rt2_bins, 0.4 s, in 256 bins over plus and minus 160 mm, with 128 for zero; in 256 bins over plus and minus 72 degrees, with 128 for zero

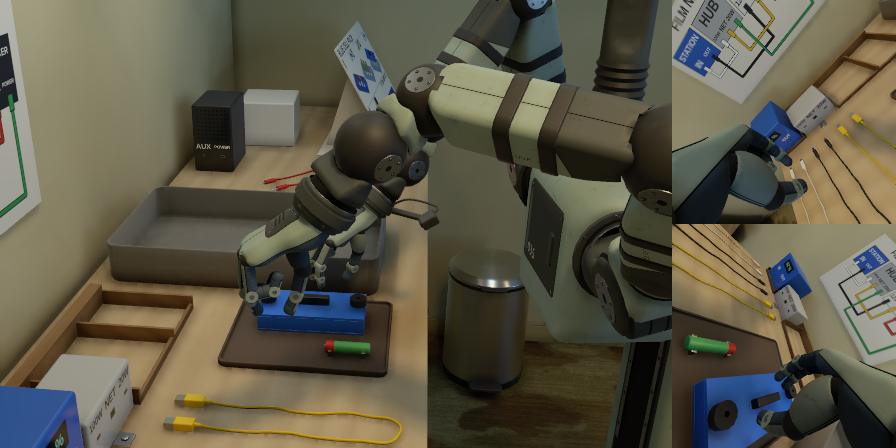R 420 -56 84, 18 -4 -98, 86 49 13, 36, tips 12 15 104, 20 64 105, 5 63 105, -8 34 56. L 498 269 221, 0 0 -100, -100 0 0, 11, tips 13 -23 104, 13 -56 105, 5 -37 62, -8 -34 56. Base. Camera 470 987 630, -5 -91 -40, -100 5 1

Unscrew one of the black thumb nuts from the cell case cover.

0 113 130 130 136 137 58 141 128 128 128 128 128 128 128 128 128 128 128 128 128 128 128 128 128 128 219 128 128 128 128 128 128 128 128 128 128 128 128 128 128 128
